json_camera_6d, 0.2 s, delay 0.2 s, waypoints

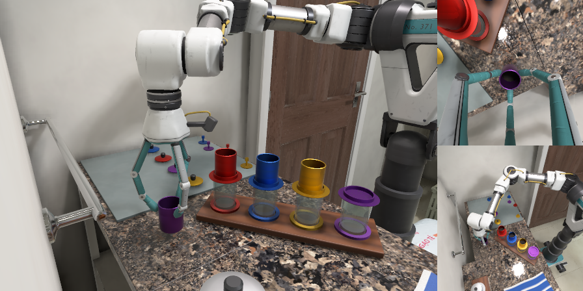R -97 121 576, -1 94 35, -41 32 -85, 44, tips 0 -29 199, 24 14 199, -25 14 199. Base. Camera 1310, 1 -94 -35
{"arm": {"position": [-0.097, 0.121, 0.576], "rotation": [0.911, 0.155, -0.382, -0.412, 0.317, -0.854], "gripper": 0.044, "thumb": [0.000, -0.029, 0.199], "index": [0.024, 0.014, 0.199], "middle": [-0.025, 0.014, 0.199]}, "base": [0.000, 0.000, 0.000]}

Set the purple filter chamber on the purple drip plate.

{"arm": {"position": [-0.047, 0.030, 0.544], "rotation": [0.907, 0.154, -0.392, -0.421, 0.315, -0.850], "gripper": 0.030, "thumb": [0.000, -0.017, 0.196], "index": [0.008, 0.005, 0.194], "middle": [-0.008, 0.005, 0.194]}, "base": [0.000, -0.001, 0.000]}
